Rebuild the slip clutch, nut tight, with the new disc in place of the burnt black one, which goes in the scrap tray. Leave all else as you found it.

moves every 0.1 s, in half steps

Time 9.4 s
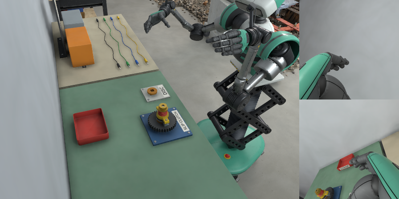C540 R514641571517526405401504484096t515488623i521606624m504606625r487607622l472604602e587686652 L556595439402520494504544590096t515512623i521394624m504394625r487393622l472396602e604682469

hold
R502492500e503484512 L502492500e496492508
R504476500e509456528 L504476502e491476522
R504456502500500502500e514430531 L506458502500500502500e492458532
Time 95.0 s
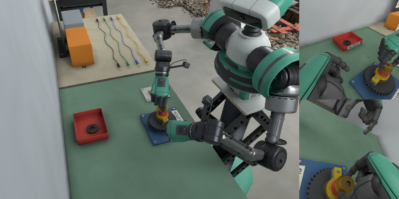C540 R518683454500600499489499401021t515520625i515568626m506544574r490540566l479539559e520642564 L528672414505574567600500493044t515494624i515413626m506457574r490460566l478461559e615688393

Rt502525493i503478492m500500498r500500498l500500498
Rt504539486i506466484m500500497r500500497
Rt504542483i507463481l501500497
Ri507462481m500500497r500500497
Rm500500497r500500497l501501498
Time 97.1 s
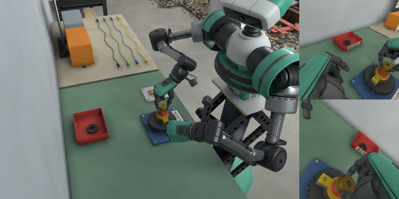C540 R518683454499600499404499470017t512523624i517566626m507545563r490542556l478542551e516647546 L528672413505574567600500493044t515494624i515413626m506457574r490460566l478461559e615688393

R498502504502544498500e494494456
R500502504502546498500t509540483r500501499e490474456
R500502504502546498500e490464456
R500502504502544496500e492464458
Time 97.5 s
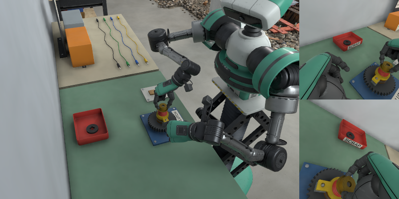C540 R517683454498600499400498499017t510524624i517566626m507545563r490543556l478542551e514643536 L528672413505574567600500493044t515494624i515413626m506457574r490460566l478461559e615688393

R500502504502544496500e494466458
R502502506504546496500t513540483e494458458
R502502506504544496500e496450462
R502502506502534496500t516540483e499460472
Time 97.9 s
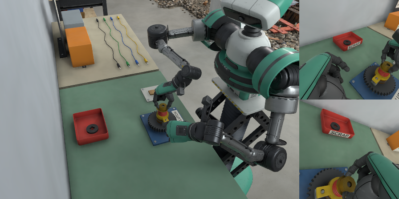C540 R517683454498600499406498533016t508524623i518565625m507545563r490543556l478542551e513634528 L528672413505574567600500493044t515494624i515413626m506457574r490460566l478461559e615688393

R504502506502522496500e499474484
R504502504502516496500e499484488
R504502504502516496500t518540483i504463481e501486486
R504502504500518496500e501486488
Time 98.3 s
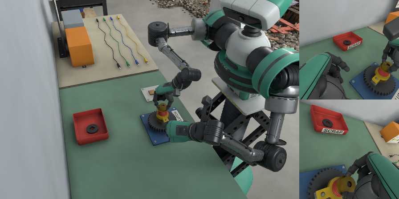C540 R517683454498600500410498543016t508524623i518565625m507545563r490543556l478542551e513629525 L528673413505574567600500493044t515494624i515413626m506457574r490460566l478461559e615688393

R504502504500516496500t519541482
R506502504502516496500e501490490
R506502504502518496500t520541482e501486488
R504502504500518496500
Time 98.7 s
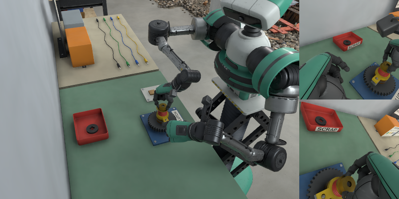C540 R517683455498600500415498553016t509524624i518566625m507545563r490543556l478542551e513626522 L528672413505574567600500493044t515494624i515413626m506457574r490460566l478461559e615688393

R502498502500500500500
Rt520541482i505463481
hold
hold
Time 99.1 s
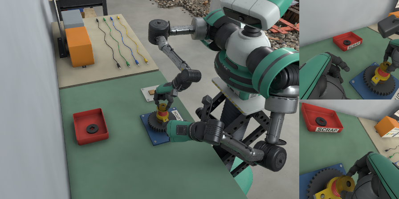C540 R517683455497600500414497552016t513524624i516565625m507545563r490543556l478542551e513626522 L528672414505574567600500493044t515494624i515413626m506457574r490460566l478461559e615688393

Ri507465483
Rt515538485i506468486
Rt508518496i502485496
Rt500499500i501500500e502494496
Ri500501500e502486496
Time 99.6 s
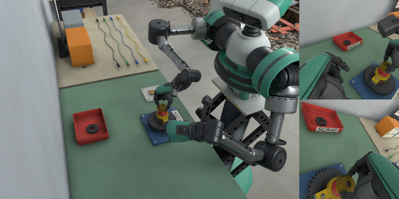C540 R517683455497600500414498552017t512523624i516566625m507545563r490543556l478542551e513625522 L528672414505574567600500493044t515494624i515413626m506457574r490460566l478461559e615688393

Rt501498500i500501500
Rt501498500i500501500e502484496
Rt501496500i500503500
Rt501493500i500510500m500499505r500498504l500499501e502480496
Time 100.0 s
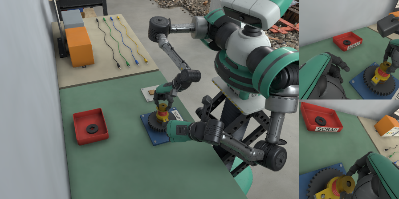C540 R517683455497600500415498553021t513521624i516568626m507545563r490543556l478542551e514622522 L528672414505574567600500493044t515494624i515413626m506457574r490460566l478461559e615688393

Rt502489500i500516500m500498507r500499504l501498505
R500494500t502490500m500499509r500498507l500499504e504478494
R500486500t501494500r500499505l500499503e504472498
R500476500m500501504r500500504l500500502e506464498
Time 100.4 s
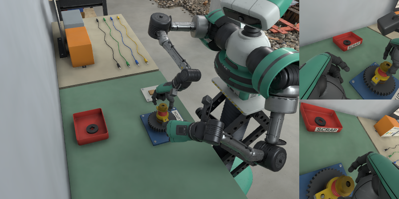C540 R517682455497600500415498553038t515510624i516584626m507543571r490541561l478540555e514617521 L528672414505574567600500493044t515494624i515413626m506457574r490460566l478461559e615688393

R500466502i499500500r500500502e506454506
R499460510496494500500m500500502r500500502l500500502e505456520
R495462522492488498500r500500502
R488468537488482499500r500500502l500500502
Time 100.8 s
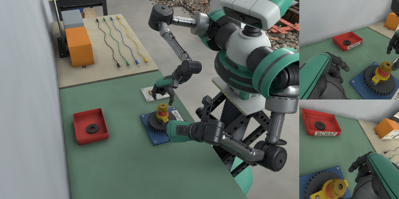C540 R517675456497600498414499550040t515509624i515584626m507544574r490541565l478540557e515609526 L528672413505574567600500493044t515494624i515413626m506457574r490460566l478461559e615688393

R484472547486476499500
R485474553484472499500
R485476553484470501500
R485476553482470501500l501499501
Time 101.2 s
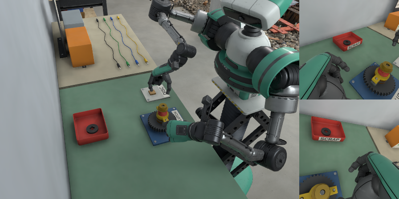C540 R513668467500599485405505530040t515509624i515584626m507543574r490541566l478540559e516608549 L528672414505574567600500493044t515494624i515413626m506457574r490460566l478461559e615688393

R485476551482472499500e536512622
R485478549484472499500e546514614
R484480547486474499500
R488482537488480501500
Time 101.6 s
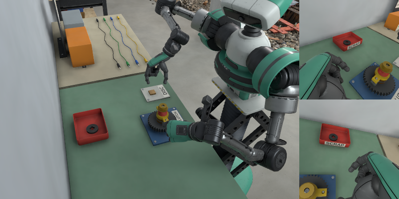C540 R509663477505596474401508509040t515509624i515584626m507543574r490541566l479539560e525612574 L528672414505574567600500493044t515494624i515413626m506457574r490460566l478461559e615688393

R493488524492486500500
R497494512496492500500
hold
hold
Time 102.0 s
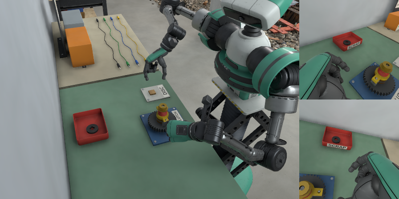C540 R508661481507595471400508501040t515509624i515584626m507543574r490541566l479539560e530615581 L528672414505574567600500493044t515494624i515413626m506457574r490460566l478461559e615688393

R500500500
hold
hold
R498500502
hold
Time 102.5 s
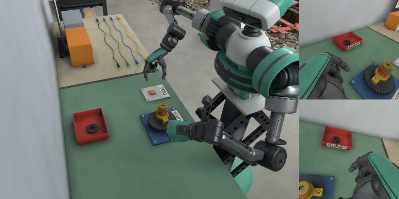C540 R508662481507595471400508502040t515509624i515584626m507543574r490541566l479539560e530615581 L528672414505574567600500493044t515494624i515413626m506457574r490460566l478461559e615688393

hold
hold
hold
hold
